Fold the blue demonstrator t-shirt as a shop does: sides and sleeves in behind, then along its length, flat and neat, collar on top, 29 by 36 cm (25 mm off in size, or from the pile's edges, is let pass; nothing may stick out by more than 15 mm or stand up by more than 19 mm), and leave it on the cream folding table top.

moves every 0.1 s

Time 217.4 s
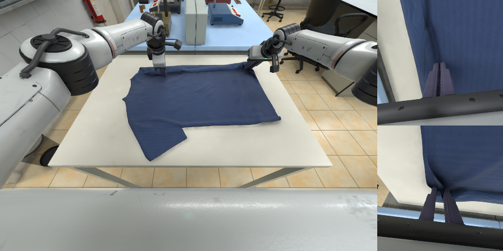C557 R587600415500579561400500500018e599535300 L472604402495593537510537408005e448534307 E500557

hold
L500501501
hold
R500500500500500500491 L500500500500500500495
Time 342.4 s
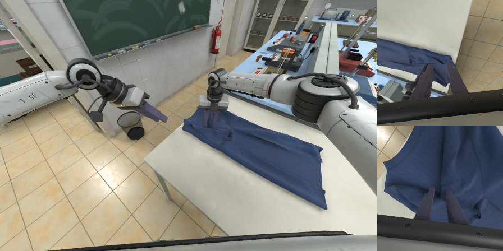C548 R533626367500600500600500493028e575540308 L479590341552582525418539543034e388543275 E497548

R491499500
R492498499500499500503
R497490495500494500500e504490500
R502481492501490500504e514482500
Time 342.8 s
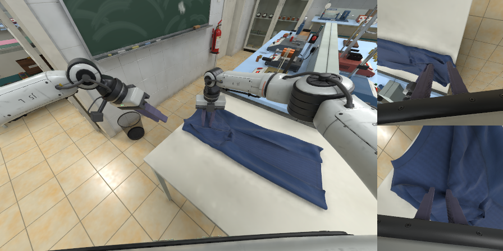C548 R530624366500600500600500497028e574538308 L479590341552582525418539543034e388542274 E497548

R505478489501488500500
R505480488501487499505
R505487487501485499500
R505496486500483499506
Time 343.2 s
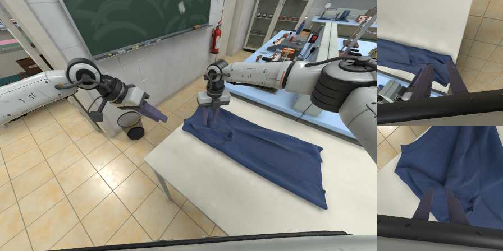C548 R531616362501600502599499514032e582531307 L479589341552582525418539543034e388542275 E497548

R506500486500482499500
R506500486500482498500
R506500486500482498500
R505500486501481499500
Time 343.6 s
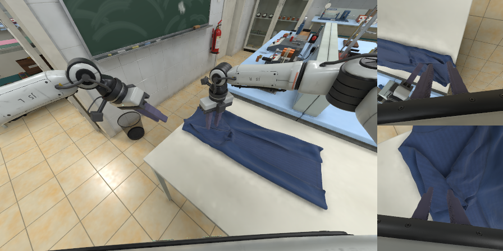C548 R534616355503600504590496544034e588529305 L479589341552582525418539543034e388542275 E497548

R505500486501481499500
R506500486500482498503
R506500486500482498500
R506500485501482499500
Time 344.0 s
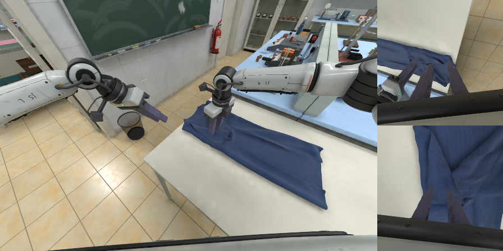C548 R537615348503600506574493567034e594528303 L479589341552582525418539543034e388542275 E497548

R505501485501482499500
R506501485500482498500
R506500485500482498500
R506500484500482499500
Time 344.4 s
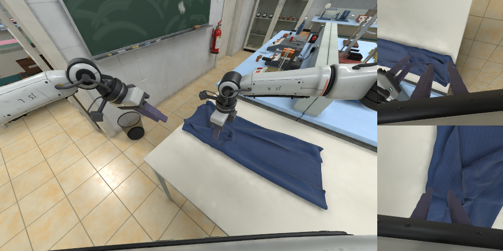C548 R539616342504600508552491585037e600527300 L479589341552582525418539543034e388542274 E497548

R506500484500482499500
R505500486501483499500e508495495
R503500491501489499500
hold
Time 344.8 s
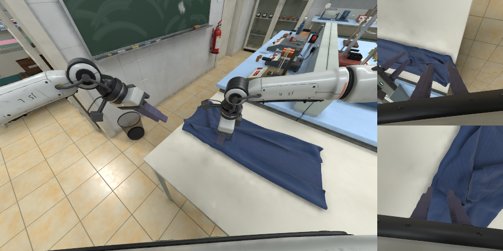C548 R542616336503599511530489595037e604525298 L479589341552582525418539543034e388542275 E497548

hold
hold
R497507501
R495514502499500500496
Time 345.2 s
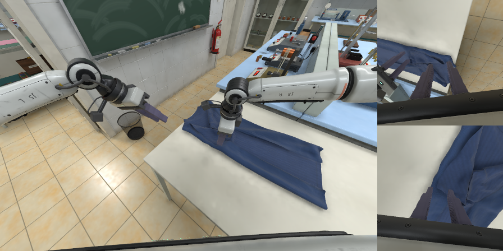C548 R541617336503599510530489595037e603526298 L479589341552582525418539543034e388542275 E497548

R496517502
R496515502500500500494
R497514501
R498512501
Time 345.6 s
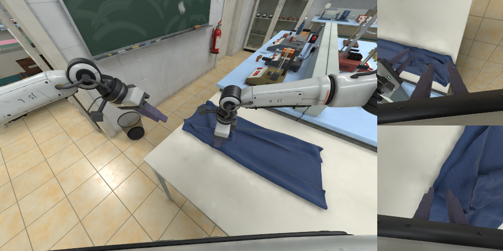C548 R539623337503600509530490595031e601530300 L479589341552582525418539543034e388542275 E497548

R498509501
R499507500
R500505500
R500503500500500500496
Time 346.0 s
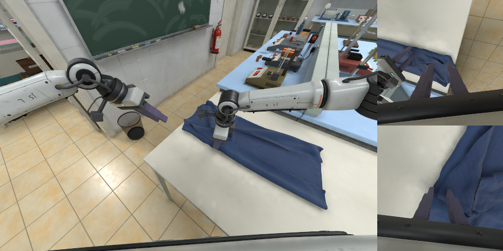C548 R539627337503599509530490595031e600532301 L479589341552582525418539543034e388542275 E497548

R500501501
R501500502500500500490
R501500502
R501500502500500500496
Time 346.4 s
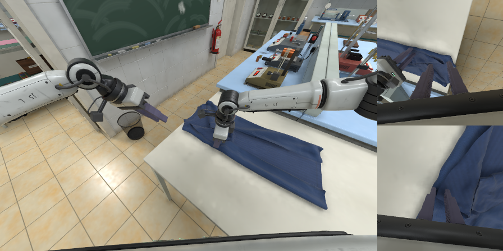C548 R539627338503599509530490595021e600532301 L479589341552582525418539543034e388542275 E497548

R500500503
R500500503500500500494
R501500502
R501499502501500500496
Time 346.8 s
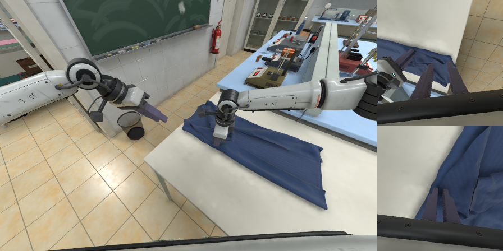C548 R539627339503600509530490595012e599532301 L479589341552582525418539543034e388542275 E497548

R501499503
R501500503500500500495
R501500502
R501500502
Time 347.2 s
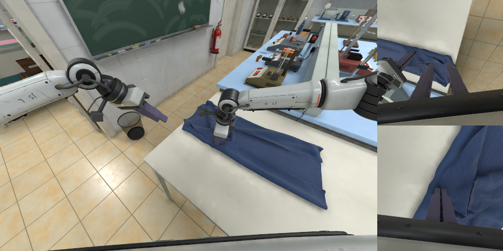C548 R540627340503599510530490595003e600532301 L479589341552582525418539543034e388542275 E497548

hold
hold
hold
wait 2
R499493500
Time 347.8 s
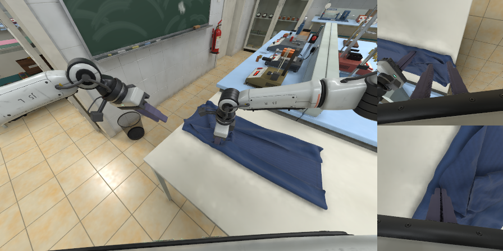C548 R540627340503599510530490595003e600532301 L479589341552582525418539543034e388542275 E497548

R499487500499500500500
R499484500499499500500
R499484501
R498485501499499500500
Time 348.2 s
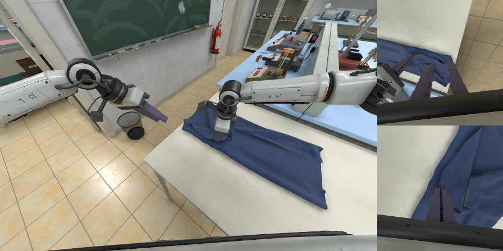C548 R539620340503600509529491595003e600529300 L479589341552582525418539543034e388542275 E497548

R498485501
R498485503498499501500
R499485505497498501500
R500485508497498501500
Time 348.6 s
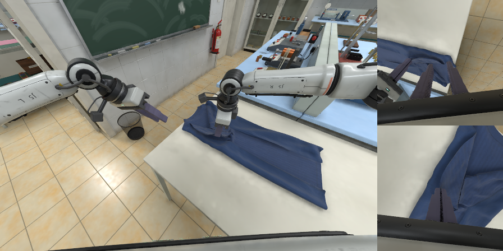C548 R539613342502600506527494596003e600527300 L479589341552582525418539543034e388542275 E497548

R500485509498499501500
R499485510498499501500
R500486510497498500500
R500486511497498500500
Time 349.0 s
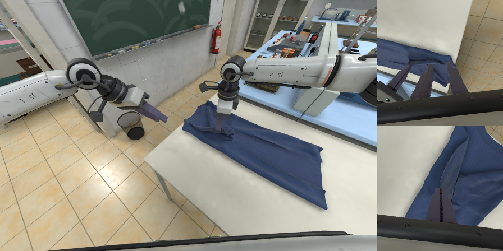C548 R539607346501600501525498597003e598525301 L479589341552582525418539543034e388542275 E497548

R500487511498498501500
R500492507
hold
hold
hold
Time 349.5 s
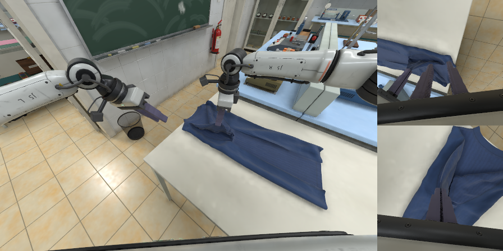C548 R539604349500600501523500597003e596524302 L479589341552582525418539543034e388542275 E497548

hold
R501499501
R501494508
R501489516
R500489520501499500500
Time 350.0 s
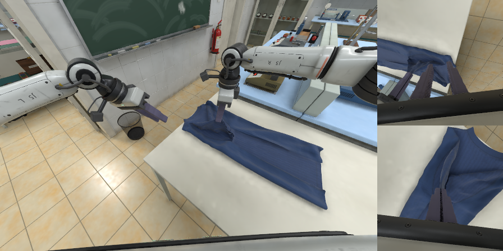C548 R539602352500600500524500597003e595524302 L479589341552582525418539543034e388542275 E497548

R501491520502499501500
R502492519502499501500
R503494518502499500500e492496502
R505500519502499500500
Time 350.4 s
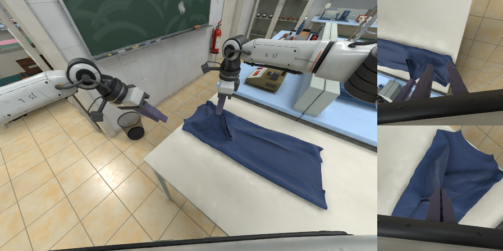C548 R540598362499600503522497598003e591523303 L479590341552582525418539543034e388543275 E497548

R506506519503499501500
R507511519
R508513519502500501500
R508514518503499501500
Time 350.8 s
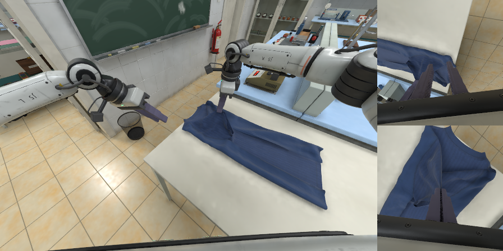C548 R543603370497600506521495598003e588527305 L479590341552582525418539543034e388543275 E497548

R507513517
R507514515503500500500
R506516513503500501500
R507517511502500501500
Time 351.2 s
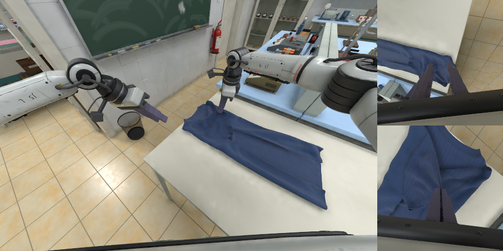C548 R546609376496599509521492598003e587531306 L479590341552582525418539543034e388543275 E497548

R506517511502500501500
R505517511503500501500
R505516510
R504514508502500500500
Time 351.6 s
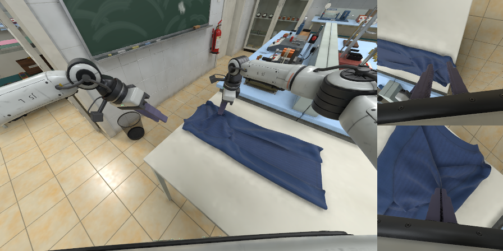C548 R548617381495599512521489597003e585536306 L479590341552582525418539543034e388543275 E497548

R502513505
R502512504
R502512504
R501512504
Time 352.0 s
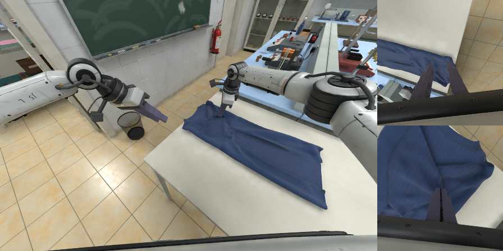C548 R549622383495599513521488597003e583539306 L479590341552582525418539543034e388543275 E497548

R501511503
R501506502
R500502501
hold
hold
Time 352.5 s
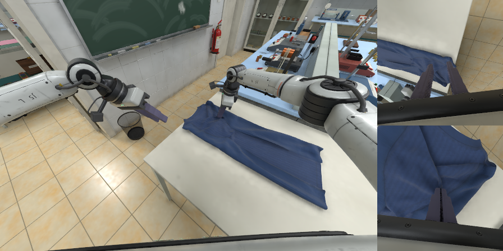C548 R549625383495599513521488597003e581541307 L479590341552582525418539543034e388543275 E497548

hold
R500502498
R499504497500500500510
R500503500
R501501504499500500523
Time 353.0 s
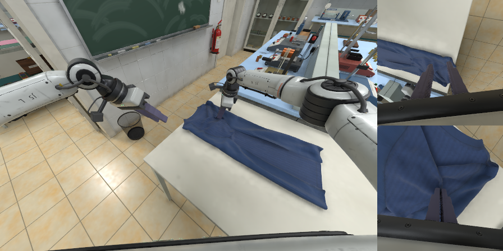C548 R549626383495599513521488597012e581542307 L479590341552582525418539543034e388543275 E497548

R501500505
R501499505
hold
R500500502501500500500
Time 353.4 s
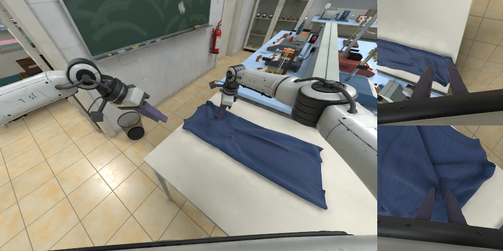C548 R550625385495599512521489597026e577543307 L479590341552582525418539543034e388543275 E497548

R501501504502500500500
R503500506503500500500
R503499508503500501500
R502499510503500501500
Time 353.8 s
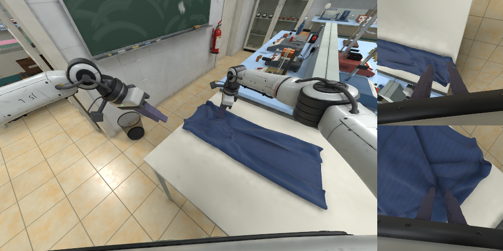C548 R551625387494599516521486597026e578543307 L479590341552582525418539543034e388543275 E497548

R501500510503500500500
R501499510504500500500
R499496510506499500500
R497492511509498499500
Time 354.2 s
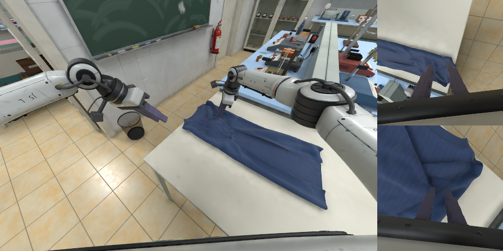C548 R551625392494597522520480596026e578543307 L479590341552582525418539543034e388543275 E497548

R495489512510498499500
R494488513510499499500
R493486513511499499500
R492485512511498500500
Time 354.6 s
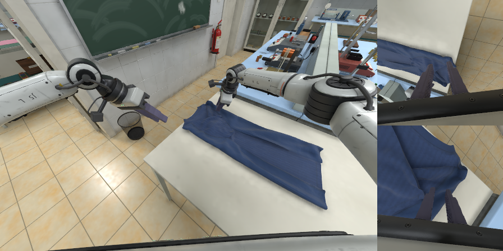C548 R548619397495593537518464592026e584539306 L479590341552582525418539543034e388543274 E497548

R492484513510498500500
R492485512509498499500
R495490507506499499500
hold
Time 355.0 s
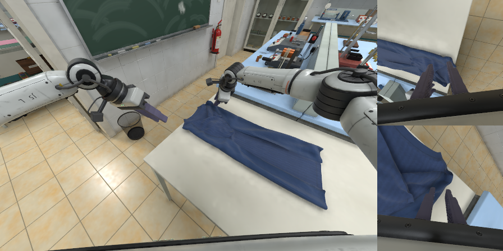C548 R545613402495587549515453587026e586536306 L479590341552582525418539543034e388543275 E497548

R500500500
hold
R499501500500500501497
R498501501500506504500
